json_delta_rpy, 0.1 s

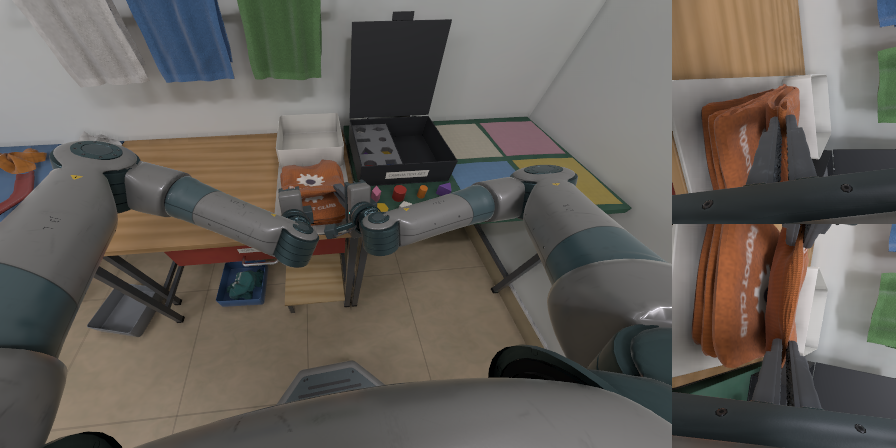R 617 -103 131, 91 16 -38, 39 -1 92, 7. L 620 34 131, 92 5 -40, 40 -1 92, 8. Base. Camera 130 -13 610, 60 -10 -79, -17 -99 0

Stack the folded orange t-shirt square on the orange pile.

{"right": {"position": {"x": -2.7, "y": 0.1, "z": -4.7}, "rotation": {"roll": 0.2, "pitch": -0.6, "yaw": 0.0}}, "left": {"position": {"x": -2.7, "y": 0.3, "z": -4.2}, "rotation": {"roll": -0.2, "pitch": -0.5, "yaw": 0.1}, "grip": 0.05}}
